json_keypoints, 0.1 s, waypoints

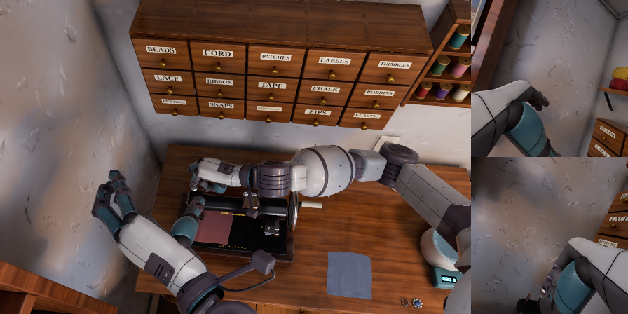R 738 105 327, 42 36 -83, 76 35 54, 0, tips 30 55 100, 26 61 154, 9 54 93. L 582 245 721, 77 -44 -47, -63 -64 -43, 119, tips 21 13 152, 30 -130 154, 6 -130 154. Camera 321 289 1232, 39 -32 -86, -64 -77 -1
{"right": {"points": [687.6, 61.5, 426.7, 730.3, 101.6, 321.5, 745.6, 108.6, 332.2], "thumb": [29.6, 54.8, 99.6], "index": [25.6, 60.9, 154.0], "middle": [8.8, 54.5, 92.8]}, "left": {"points": [490.1, 296.9, 777.0, 538.5, 199.8, 690.6, 626.0, 289.4, 750.9], "thumb": [21.3, 13.5, 151.9], "index": [30.0, -129.5, 153.6], "middle": [5.8, -130.1, 154.5]}}

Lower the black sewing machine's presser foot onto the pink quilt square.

{"right": {"points": [690.4, 63.4, 419.2, 730.7, 101.6, 312.4, 746.1, 109.1, 322.7], "thumb": [30.4, 54.4, 100.3], "index": [25.7, 59.9, 153.5], "middle": [8.8, 54.5, 92.7]}, "left": {"points": [490.1, 297.0, 777.0, 538.5, 199.8, 690.7, 626.1, 289.3, 751.0]}}
